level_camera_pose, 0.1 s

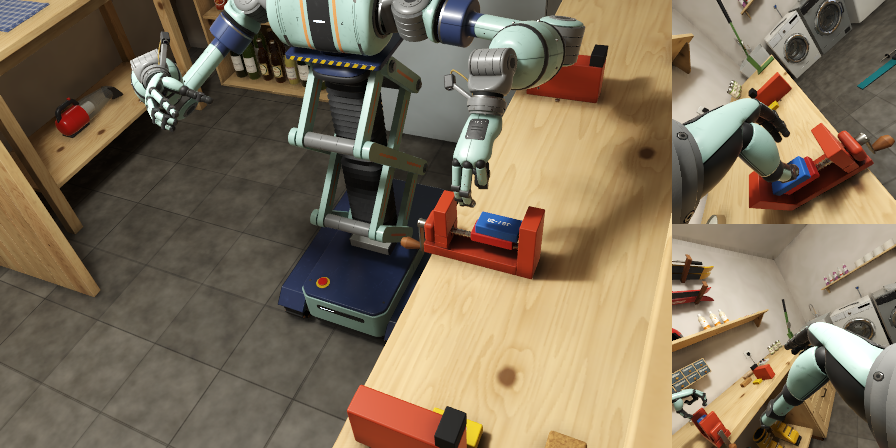R -409 673 1078, 82 31 -47, -38 -32 -87, 96, tips 15 -12 123, 21 106 124, 4 106 125, -13 107 122. L 129 769 834, 6 99 -12, 47 8 88, 45, tips 15 -17 124, 24 -77 126, 7 -77 125, -10 -40 66. Camera 1794, -11 70 71, 99 16 0
R398668520582531453462468413096t500500500i500500500m500500500r500500500 L532692459506599488547508588045t500500500i500500500m500500500r500500500

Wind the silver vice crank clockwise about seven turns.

R398668519 L527690461510599486554506584038t500496500i500506500m500505500
